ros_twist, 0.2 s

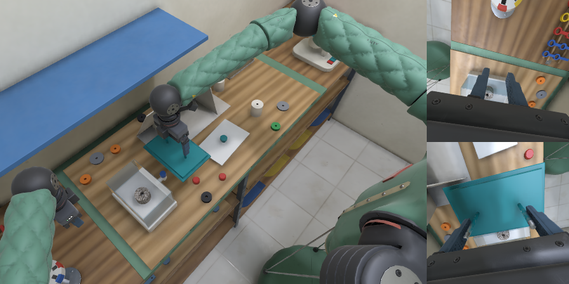R 698 241 240, 0 -1 -100, -99 -12 0, 102. L 666 611 251, 0 0 -100, 99 15 0, 32. Base. Camera 206 489 1021, 43 -37 -82, -65 -76 0

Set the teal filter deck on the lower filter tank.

right_twist: {linear: {x: -0.005, y: 0.244, z: 0.012}, angular: {x: 0.00, y: 0.00, z: 0.02}}
right_gripper: {position: 0.090}
left_twist: {linear: {x: 0.000, y: 0.000, z: 0.000}, angular: {x: 0.00, y: 0.00, z: 0.00}}
left_gripper: {position: 0.032}
cmd_vel: {linear: {x: 0.000, y: 0.000}, angular: {z: 0.00}}
